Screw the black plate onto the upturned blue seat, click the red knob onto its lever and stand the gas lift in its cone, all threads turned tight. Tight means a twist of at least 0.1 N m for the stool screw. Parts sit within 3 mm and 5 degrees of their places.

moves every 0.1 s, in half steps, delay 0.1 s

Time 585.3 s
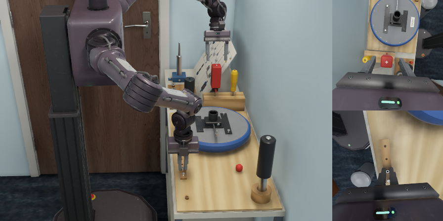C529 R512753589500600500600500501009e479644535 L554695709501594466400500498067e485613763

R503460517
R511446549
R519444579
R523456595
R524468601500498500500e587486570
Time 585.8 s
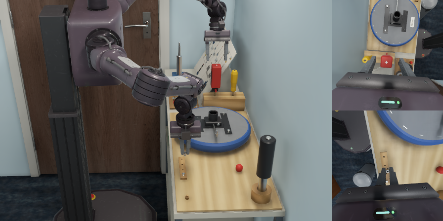C529 R516740604500600500600500501009e489641542 L554695709501594466400500498067e485613763

R524474601e584488577
R525476603e574494583
R524482604e569498590
R525484603e560496590
R526484604e552488597
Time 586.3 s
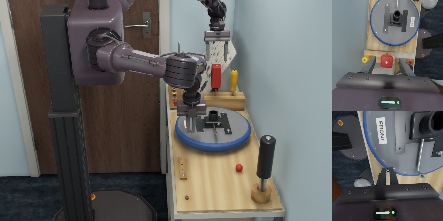C529 R523735633500600500600500502009e509639566 L554695709501594466400500498067e485612763

R525490603e544480604
R525492603e535486604
R524496596e525500598
R521504587e517506591
R516506565e509496573
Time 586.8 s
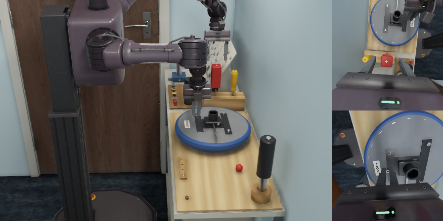C529 R530734660500600500600500502009e518637593 L554695709501594466400500498067e484613763

R509508536e504492544
R502508512e501498522
hold
R499500498
hold
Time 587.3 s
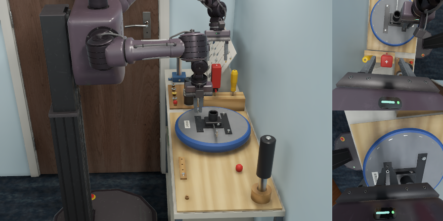C529 R531735665500600500600500502009e518635599 L554695709501594466400500498067e485612763

hold
hold
hold
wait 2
R498498497
R497498495
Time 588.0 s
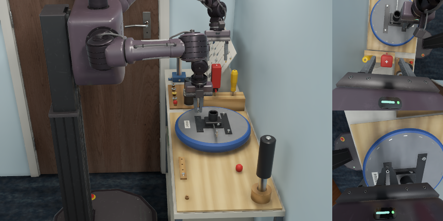C529 R531735665500600500600500502009e518635599 L554695709501594466400500498067e485612763

hold
hold
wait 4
R499506498
R499512498
R499514498501500502500
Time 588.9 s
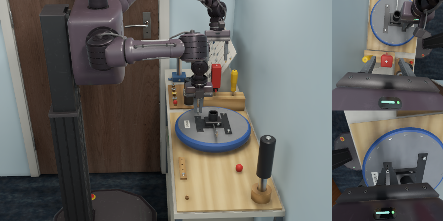C529 R532737665500600500600500502009e518636599 L554695709501594466400500498067e485612763

R500514500
R497514499
R497510499
R497508499
R498510497
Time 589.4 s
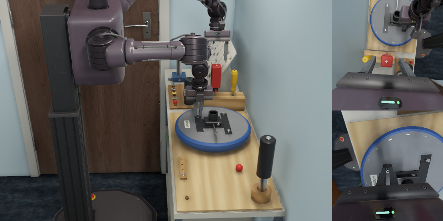C529 R532740666500600500600500502009e518639600 L554695709501594466400500498067e485612763

R498508497
R499504498
hold
hold
R499500498500500500514
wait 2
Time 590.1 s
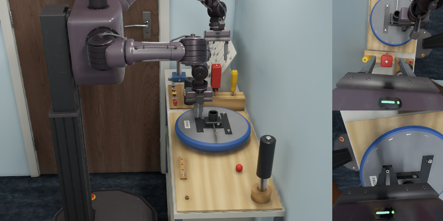C529 R531742665499600500600501502009e518639600 L554695709501594466400500498067e485612763

hold
hold
hold
R496486497 L496508497
R498462497 L496524497
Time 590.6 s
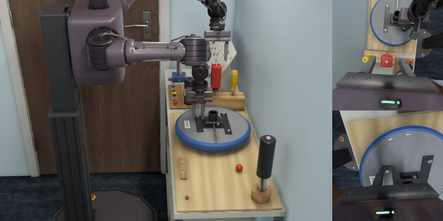C529 R532742665499600500600501502023e518639600 L554695709501594466400500498067e485612763

R493456474 L499540498
R481470433e492472436 L499548498
R477488401 L498552497
R473498391500500500500 L497550495
R472504392 L500550496e516536500
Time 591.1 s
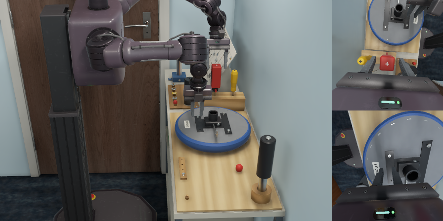C529 R528734650500600501600500502023e515633581 L554708709500594466400500498067e487619763

R473506394 L497550499
R473510394 L498540501
R473512394 L498524501
R473514394e443500419 L497510499
R473516394 L497502499
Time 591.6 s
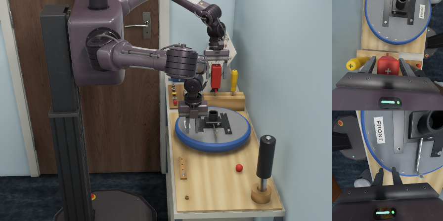C529 R521737621500600501600500502023e502633555 L555718709501594466400500498067e489625763

R474518396e426520420
R474520396e416530423
R474526396e413530434
R476532399e411530444
R477540414
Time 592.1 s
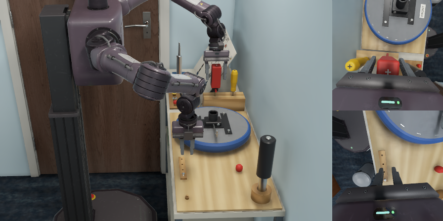C529 R515743592499600501600501502023e477640535 L555719709501594466400500498067e490625763

R483546441
R491540468 L498500501
R496524489e497514499
R499510498
hold
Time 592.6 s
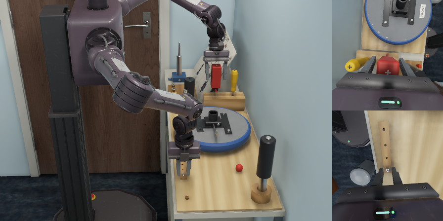C529 R512753580499600500600501502023e471644532 L555719709501594466400500498067e490625763

hold
hold
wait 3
R498498505
hold
hold
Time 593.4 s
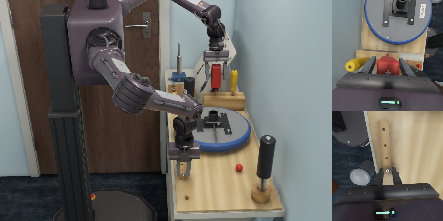C529 R512753581500600500600500502023e472644532 L555719709501594466400500498067e490625763

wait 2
R496498500500500500476 L498498501500500500460
L498498501500500500460
L498500501500500500460
hold
L498498501500500500460
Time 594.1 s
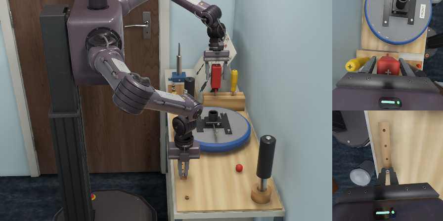C529 R512753581499600500600501502010e472644532 L555719709500594466400500498051e490625763

L497498502500500500460
R498496501 L497494502499500498490
R498484501 L497478502500500500490
R499470507 L497458499500500500490
R511460535 L497444499
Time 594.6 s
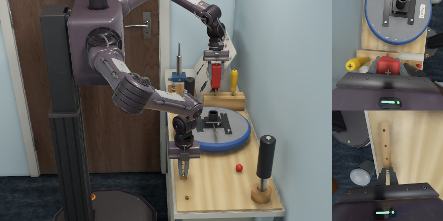C529 R512751581499600500600501502010e471643532 L555716709500594466400500498042e489623764

R521454566 L498436501
R527458586 L498434501
R531466593 L500438496
R530470595e589488560 L511456466e513478474
R529472594e584486568 L522474433e534484451
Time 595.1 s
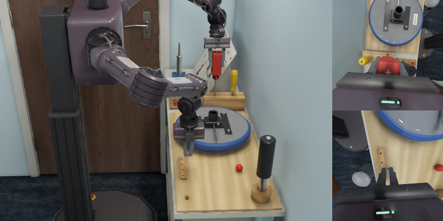C529 R519741601499600500600501502010e490641543 L555700708501594466400500498042e488617762

R530476591e576492570 L524486416
R531478593501500497500e569494578 L526490412
R529480594 L526494415
R529482594 L523494418497500499500
R526488587e547492579 L519494432
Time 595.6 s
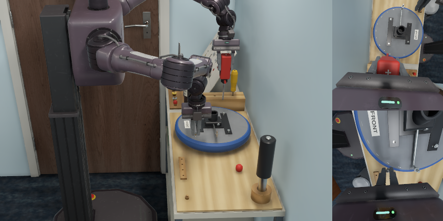C529 R528735627500600500600500502010e508639564 L563698685500594466400500498042e499617746

R519498572e537484573 L514498451
R514504545e522486552 L507496468
R505506520e510502526 L502496483
R500502504e504504511
R497500499
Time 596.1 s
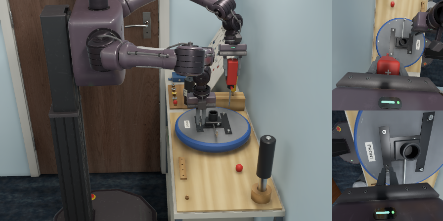C529 R532735641500600500600500502010e513637575 L567698675500594465400500498042e502617740

hold
hold
L498496501
hold
hold
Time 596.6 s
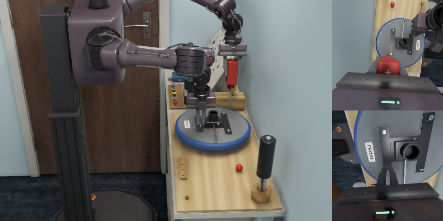C529 R532735640500600500600500502010e513637575 L567698675500594465400500498042e502617740

hold
hold
hold
L497496499
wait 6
R498504501500500504500
R498510501499500507500
R498516501499500510500
R496518500499500510500
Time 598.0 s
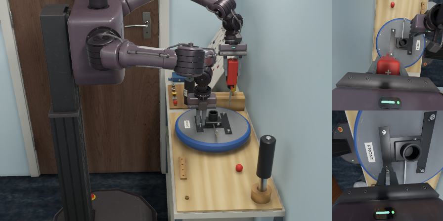C529 R532737640497600500600503502010e514638577 L567698674500594465400500498042e502617739

R496514500501500506500
R497510499
R499510498
R497510499
R497506499
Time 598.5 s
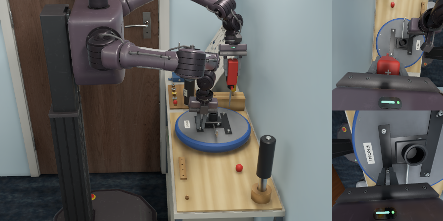C529 R532741641493600500600507502010e514641577 L567698674500594465400500498042e502617740

R497504499
hold
hold
R497500499498500501514 L485500490
L474504478
L466506471500498500500
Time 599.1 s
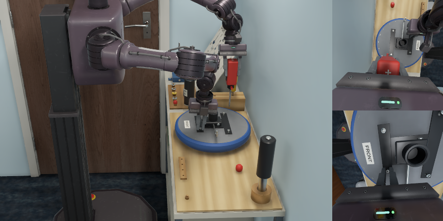C529 R532741640492600500600508502010e514641578 L565698673501594465400500498042e502617740

L466508471
L477510483
R498498501 L491512496
L498512501
L498512501
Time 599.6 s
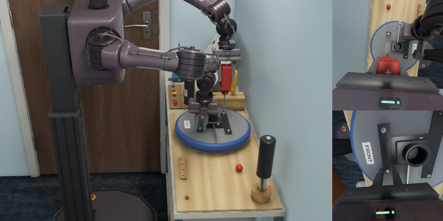C529 R532742640492600499600508502024e514641578 L560702668501594465400500498042e502619741

L497510502
R497496499 L496512500
R499476498
R504454495502500499504 L497514502
R518444471501500497500e489446481
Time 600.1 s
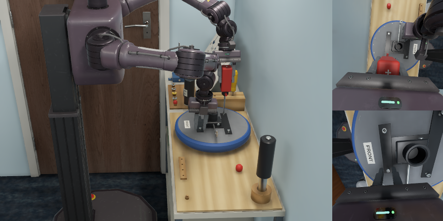C529 R532738640493600500600507502024e514639577 L560702668501594465400500497042e503620741

R534444442499500498508e482444469
R548456423499500498500e477462458
R556478411501500497507
R558492408501500497500
R557502409500500496504 L496512500
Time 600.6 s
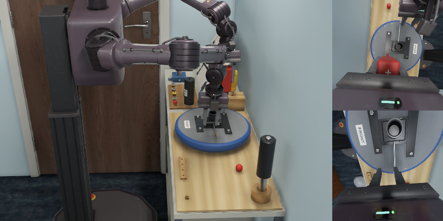C529 R544728622495600500600505502035e508629565 L560703668501593465400500497042e502620741

R555510410
R555518410498500497504 L497512502
R552530413500500496500e499514494
R549542420e502514499 L497514502
R540554436500500496500
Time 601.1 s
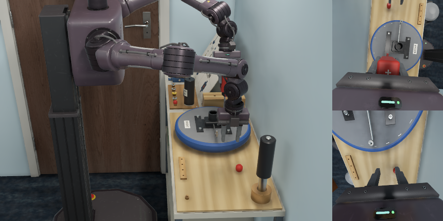C529 R559733597498600500600502502043e505632560 L560703668501594465400500497042e503620740

R528560457498500497503
R515544478
R503526494
R498510501
L495514503
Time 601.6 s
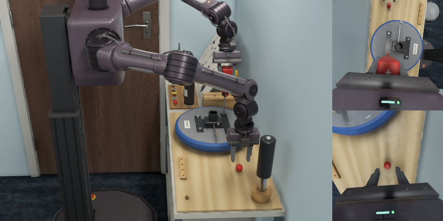C529 R565745589499600500600501502046e507638561 L560703668501594465400500497042e503620740

hold
hold
hold
hold
hold
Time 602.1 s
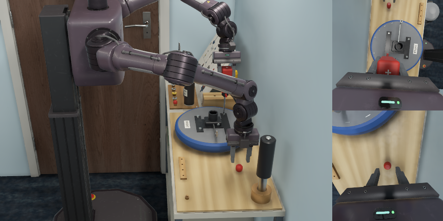C529 R565745589499600500600501502046e507638561 L560703668501594465400500497042e503621741

hold
L497512502
L497514502
hold
hold
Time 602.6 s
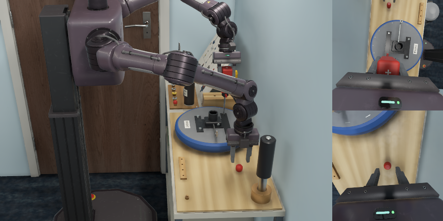C529 R565745589500600500600501502046e507638561 L560704668501594465400500497042e503621740

hold
hold
hold
hold
hold
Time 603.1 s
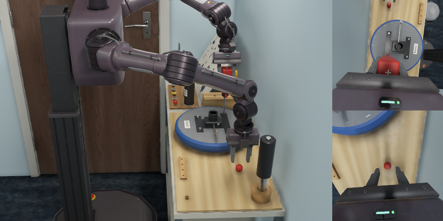C529 R565745589499600500600501502046e507638561 L560704668501594465400500497042e503621740

hold
hold
hold
hold
hold
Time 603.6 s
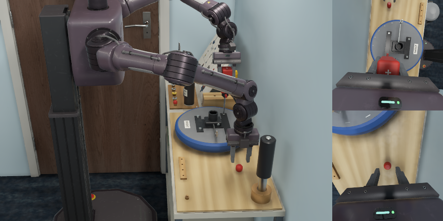C529 R565745589499600500600501502046e507638561 L560704668501594465400500497042e503621740

hold
L496506500
L496500500500500500500
L496486500
R498498501 L495470496e500484488
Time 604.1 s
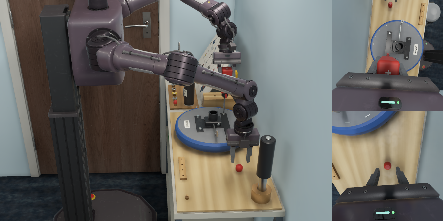C529 R565745589499600500600501502046e506638561 L560704668502594465400500494042e503621741

L496454468e505476468
L494448437500504500500e512476443
L494468419e516490431
L497488412
L500498413
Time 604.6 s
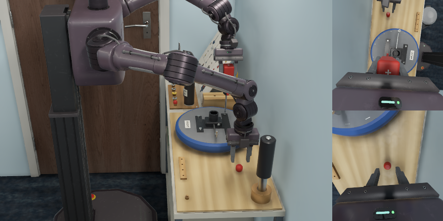C529 R565745589500600500600500502046e506638561 L560696653501594465400500497042e505617728

L499500416497502499500
L497500433
L495500450499500498500
L495502471
L498502488
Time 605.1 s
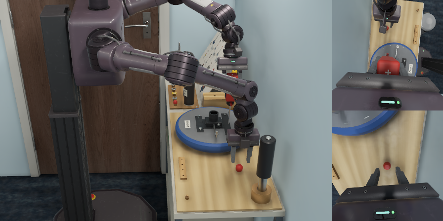C529 R565745589499600500600501502046e506638561 L560697634501594465400500498042e507619713

L499500498
hold
hold
hold
hold
hold
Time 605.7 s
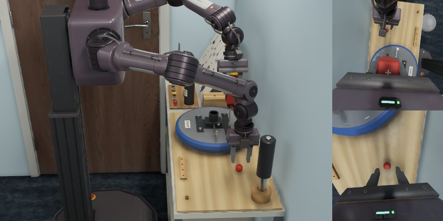C529 R565745589499600500600501502046e507638561 L561697633501594465400500498042e508620713

L496496505
hold
hold
L497498504
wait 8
L496508500
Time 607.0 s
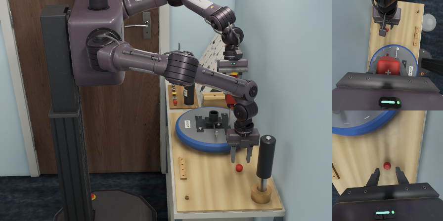C529 R565745589499600500600501502046e507638561 L561697633501594465400500498042e508620713

L495518498
L496520500500502500500
L497514502
L497510502
L495510503
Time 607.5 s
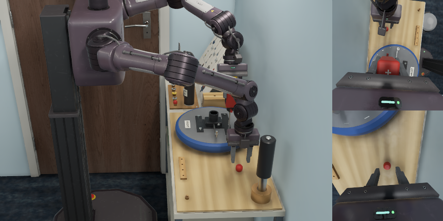C529 R565745589499600500600501502046e507638561 L561702632501593464400500498042e508623713

L493510504
L496510505
L497512504
hold
L495512503
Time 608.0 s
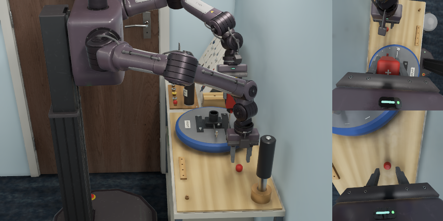C529 R565745589499600500600501502046e507638562 L561702632501593464400500498042e508623712

hold
hold
hold
L495512503
hold
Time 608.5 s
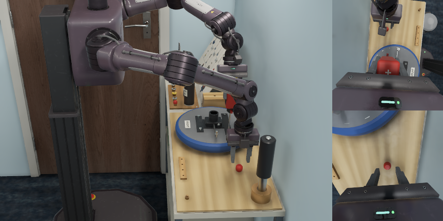C529 R565745589499600500600501502046e507638562 L561702632501593464400500498042e508623712

hold
L496514505
hold
hold
hold
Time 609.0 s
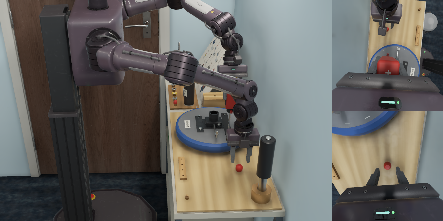C529 R565745589499600500600501502046e507638562 L561703632501593464400500498042e508623712

hold
L495512503
hold
L495514503
hold
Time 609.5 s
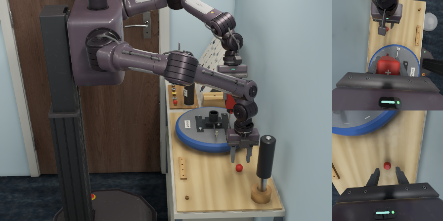C529 R565745589499600500600501502046e507638562 L561703632501593464400500498042e508623712

hold
hold
hold
hold
hold
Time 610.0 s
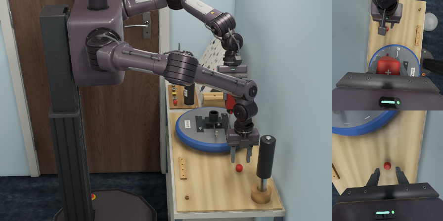C529 R565745589499600500600501502046e507638562 L561703632501593464400500498042e509623712

L496514505
hold
hold
hold
hold
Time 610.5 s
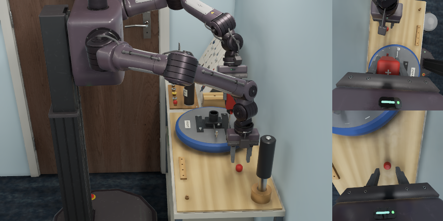C529 R565745589499600500600501502046e507638562 L561703632501593464400500498042e509624712

L495514503
hold
hold
hold
hold
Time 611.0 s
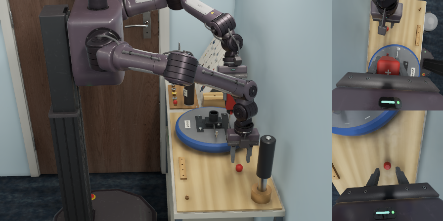C529 R565745589499600500600501502046e507638562 L561704632501593464400500498042e509624712

hold
hold
hold
hold
hold
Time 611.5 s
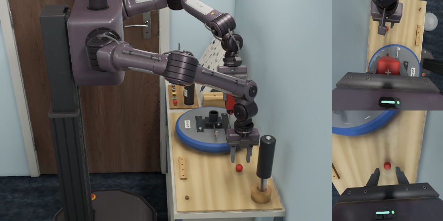C529 R565745589499600500600501502046e507638562 L561704632501593464400500498042e509624712

hold
hold
hold
hold
hold
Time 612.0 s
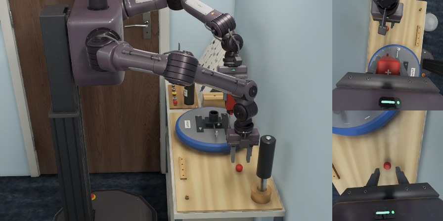C529 R565745589499600500600501502046e507638562 L561704632501593464400500497042e509624712

hold
hold
hold
L495504503500502500500
L497498504500500500500
